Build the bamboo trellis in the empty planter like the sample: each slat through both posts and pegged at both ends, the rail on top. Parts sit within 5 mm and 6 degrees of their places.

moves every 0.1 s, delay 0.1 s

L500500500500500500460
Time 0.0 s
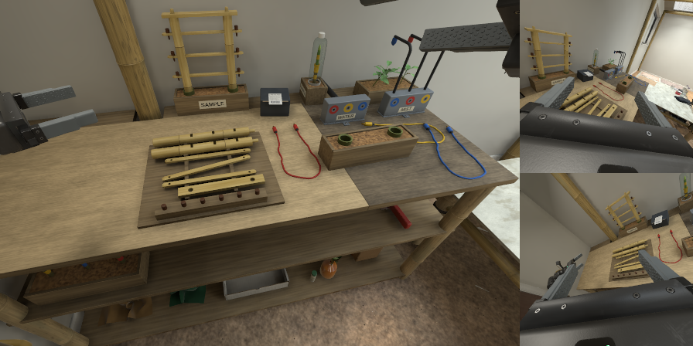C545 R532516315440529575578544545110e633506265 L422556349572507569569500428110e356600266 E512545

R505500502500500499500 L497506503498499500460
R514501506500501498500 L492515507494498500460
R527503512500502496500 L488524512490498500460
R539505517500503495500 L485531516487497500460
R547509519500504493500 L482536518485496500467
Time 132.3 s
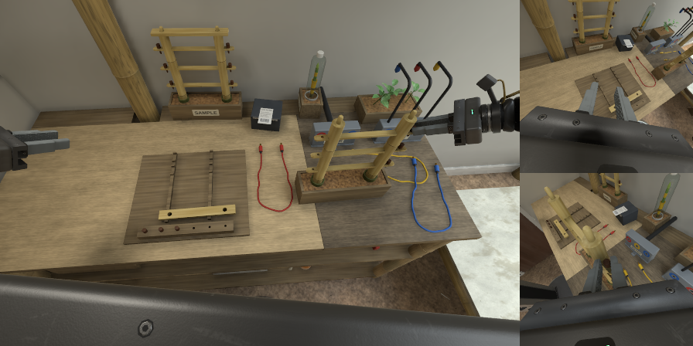C558 R600621362426558533541500591016e649557275 L395602335543562566584500446031e341551232 E505557

R508495478
R506494473
R504494472
R502495476
R501497484
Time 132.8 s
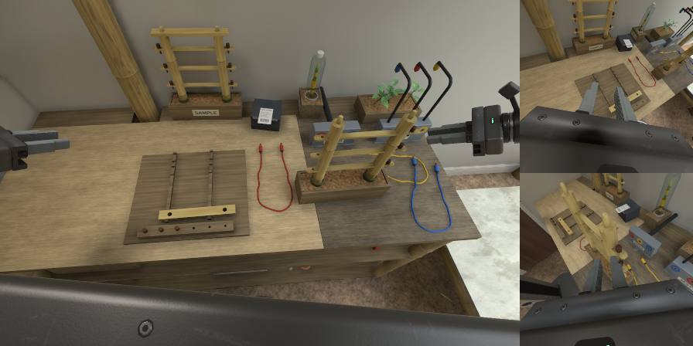C558 R604619351426558533541499591016e654555265 L395602335543562566584500446031e341551232 E505557

R500499492
R500500498
hold
hold
hold
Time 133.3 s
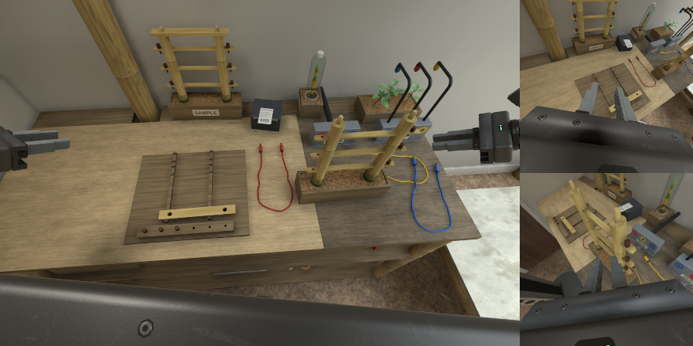C558 R604618347426558533541500591016e656555261 L395602335543562566584500446031e341551232 E505557

R501508498500500500484
R502517497
R502525498
R501528501
R499524503
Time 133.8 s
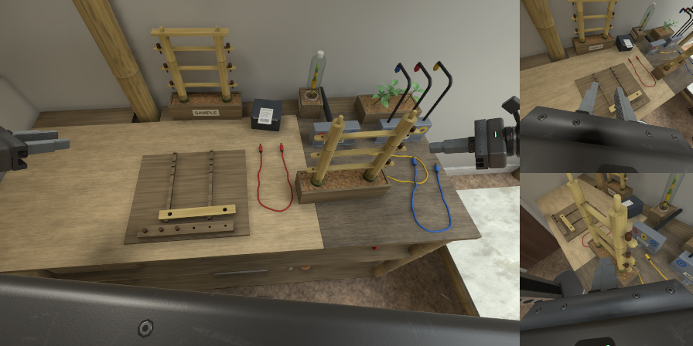C558 R605624346426558533541500591000e655557261 L395602335543562566584500446031e341551232 E505557

R499517504
R498508503
hold
R500500500
hold
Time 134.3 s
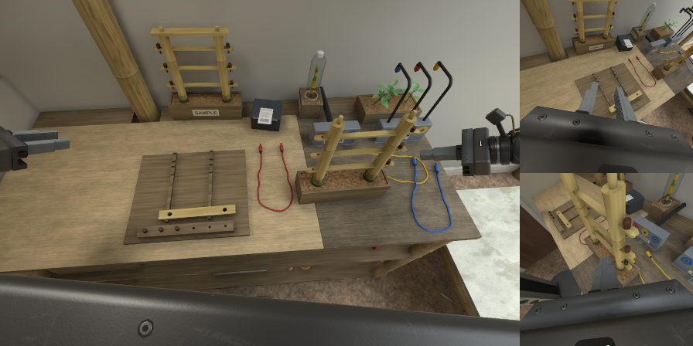C558 R604631347426558533541500591000e654560264 L395602335543562566584500446031e341551232 E505557

hold
hold
hold
R499501508
R498503518
R498505526
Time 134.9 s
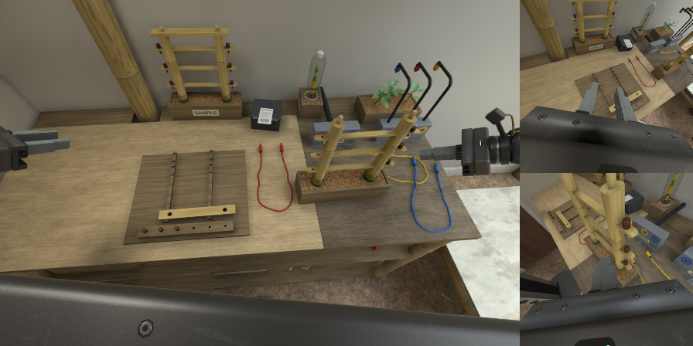C558 R604632348426558533541500591000e653560266 L395602335543562566584500446031e341551232 E505557

R497506529
R496505525
R494504518
R492503511
R490504506
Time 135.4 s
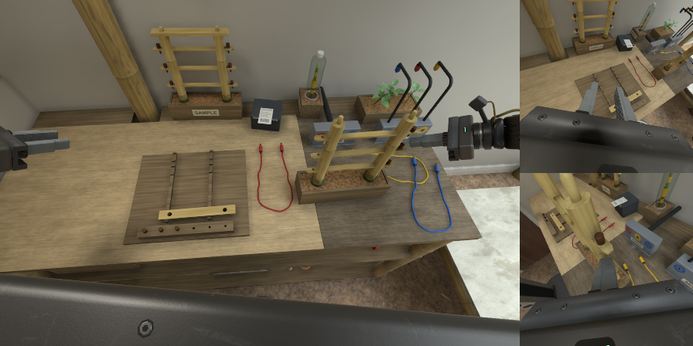C558 R602634360426558533540500591000e648563277 L395602335543562566584500446031e341551232 E505557

R492507503
R495509502
R499510502
R500511500499500499500
R501512498
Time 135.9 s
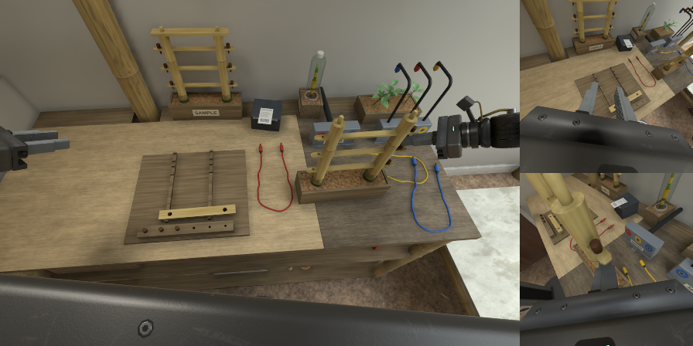C558 R599637363426558534541499591000e646565280 L395602335543562566584500446031e341551232 E505557

R501509498
R502502498
R502496498
R502495499
R502496500
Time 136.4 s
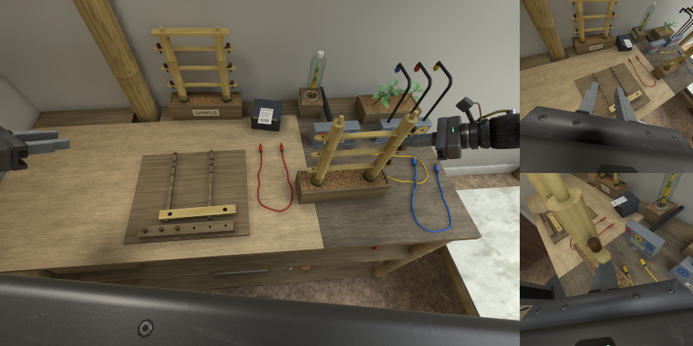C558 R599637363426559533541500591000e646565280 L395602335543562566584500446031e341551232 E505557

R506497497
R510495493
R511494485
R509494478e512491480
R506495473e513491476
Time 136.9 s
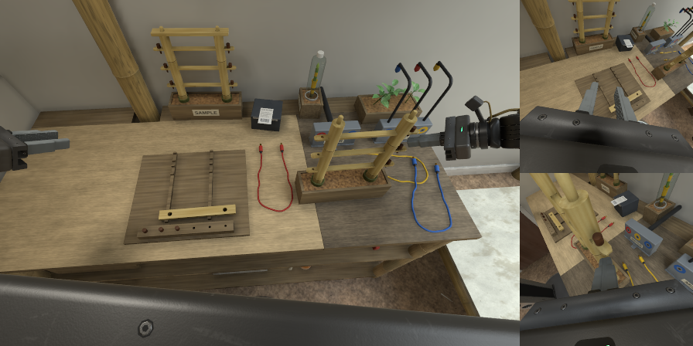C558 R602635360426559533541500591000e648563276 L395602335543562566584500446031e341551232 E505557

R504495472e512492474
R502496477
R501497484
R500499492
hold
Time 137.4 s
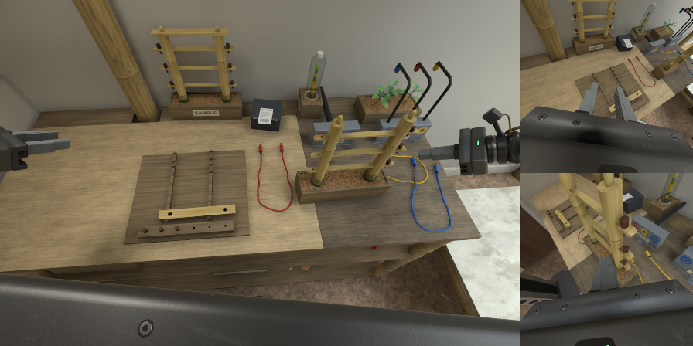C558 R604632348426559533541500591000e653560266 L395602335543562566584500446031e341551232 E505557

hold
hold
hold
R500499500500500500520
hold
R500500500
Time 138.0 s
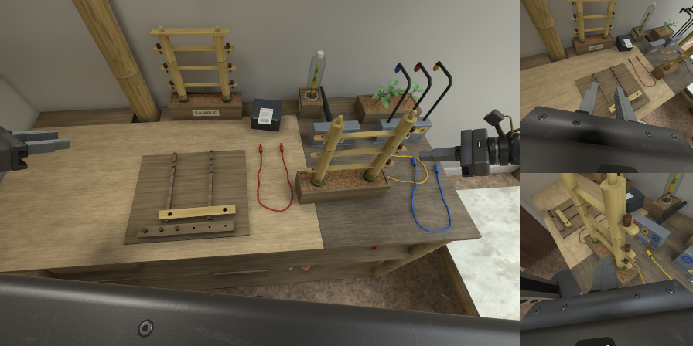C558 R604632347426559533541500591000e654560265 L395602335543562566584500446031e341551232 E505557

hold
hold
hold
R500502503
R500505510
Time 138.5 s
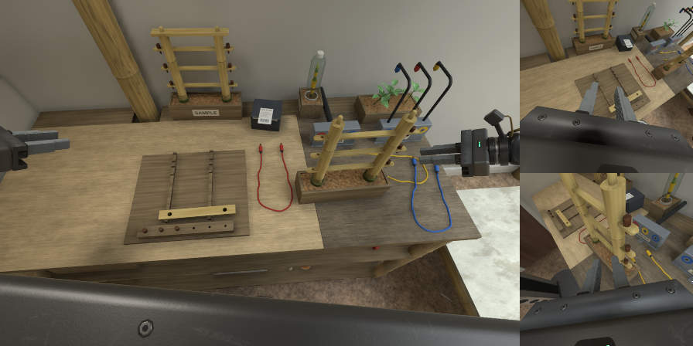C558 R604632347426559533541500591020e654560265 L395602335543562566584500446031e341551232 E505557

R499508517
R499511523
R498512525
R499511523
R497508518
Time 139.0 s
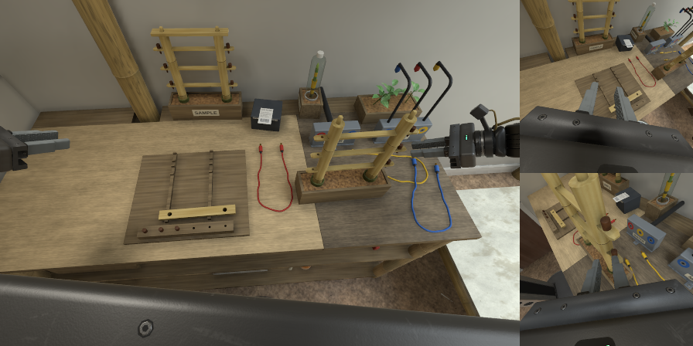C558 R604637357426559533540500592020e649563274 L395602335543562566584500446031e341551232 E505557

R494506512
R492504507
R491504504
R493503503
hold
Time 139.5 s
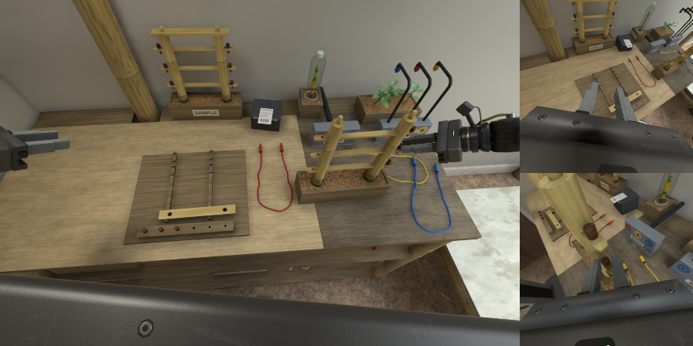C558 R600640362426559533541500591020e645566280 L395602335543562566584500446031e341551232 E505557

hold
hold
R500499500500500500480
hold
hold
hold
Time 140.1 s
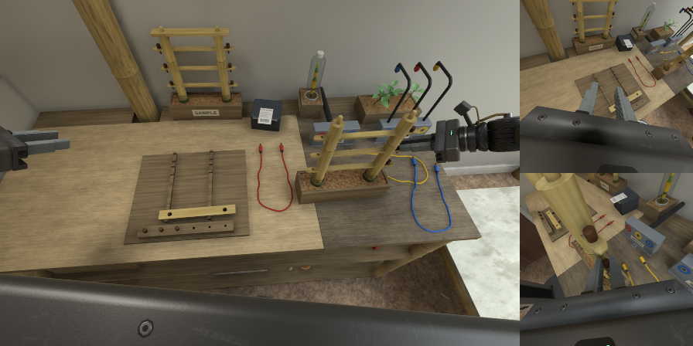C558 R600640363426559533541500591012e645566281 L395602335543562566584500446031e341551232 E505557

hold
hold
R500500499501500501500
R500500499502500503500
R501500499503500505500
R501501500504500506500
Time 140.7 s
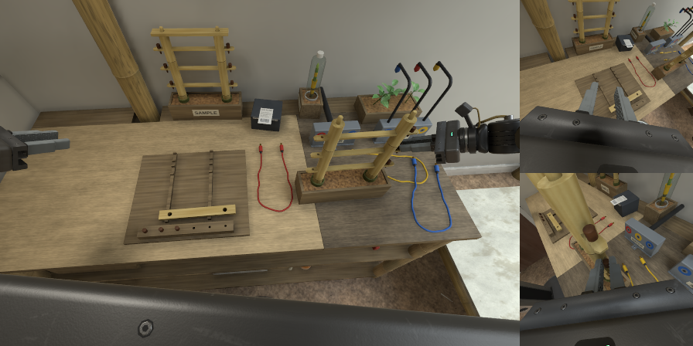C558 R600640362425556534541499591011e645567280 L395603335543562566584500446031e341551232 E505557

R501501500504500506500
R501501499504500505500
hold
R501501500501500501500
hold
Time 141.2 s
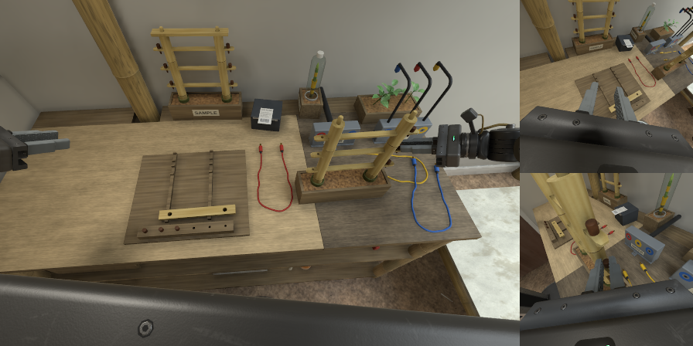C558 R600640362420548537541497591011e646571278 L395602335543562566584500446031e341551232 E505557

hold
R500501500
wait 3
R500501500500501500510
R500501500500501500505
R501501500500500500500
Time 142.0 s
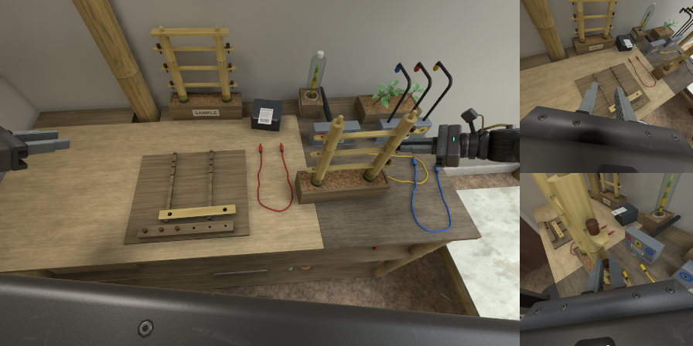C558 R600640362420548537541497591015e646571278 L395603335543562566584500446031e341551232 E505557

hold
hold
hold
R503498498
R509496495
R512495488
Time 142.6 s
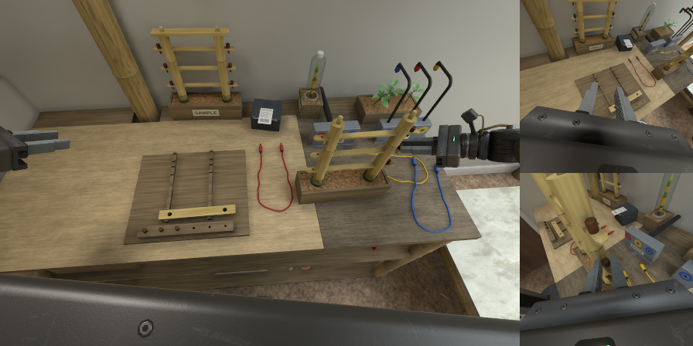C558 R601640362420548537541497591016e646571277 L395602335543562566584500446031e341551232 E505557

R510494479
R506493470
R505493463
R503503467498500498503
R501521479496500494500
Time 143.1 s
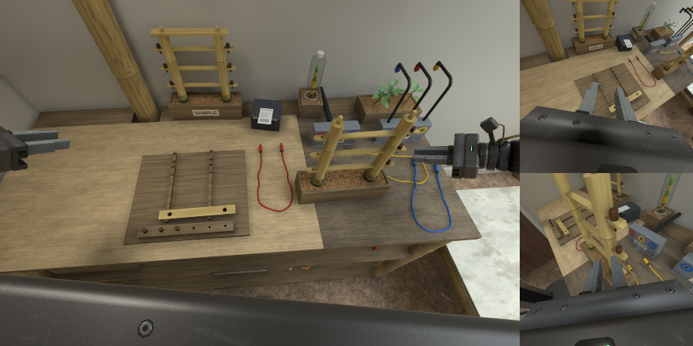C558 R605637350420548537541497591016e652567266 L395602335543562566584500446031e341551232 E505557

R499535492494500492500
R498539501494500493500
R498532505
R498522506499500498500
R499513503
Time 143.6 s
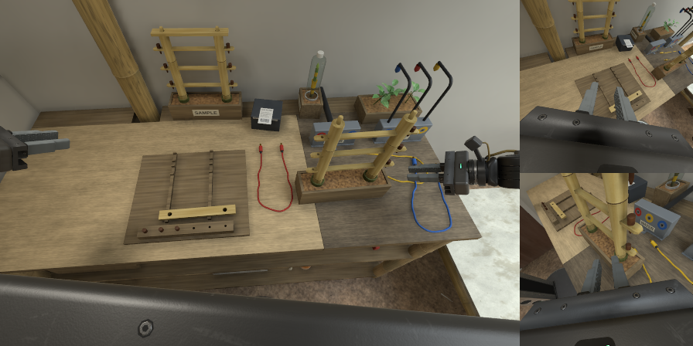C558 R605652345426558534541500591019e651570268 L395603335543562566584500446031e341551232 E505557

R499505501
hold
hold
hold
hold
